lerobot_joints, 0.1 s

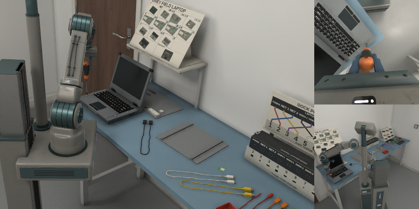R joints -78 34 14 81 -9 69 3, 92 561 203, 0 -5 -100, -100 1 0, 31. Torso joints 491. Base. Camera 261 -1290 1013, 11 87 -48, 99 -9 8
{"j1.pos": -77.6, "j2.pos": 34.0, "j3.pos": 14.3, "j4.pos": 81.3, "j5.pos": -8.7, "j6.pos": 68.9, "j7.pos": 3.4, "grip.pos": 28, "t1.pos": 490.6, "forward.pos": 0.0, "left.pos": 0.0, "turn_left.pos": 0.0}

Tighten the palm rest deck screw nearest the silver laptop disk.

{"j1.pos": -80.7, "j2.pos": 32.7, "j3.pos": 8.4, "j4.pos": 83.0, "j5.pos": -4.4, "j6.pos": 66.3, "j7.pos": 28.9, "grip.pos": 20, "t1.pos": 490.4, "forward.pos": 0.0, "left.pos": 0.0, "turn_left.pos": 0.0}
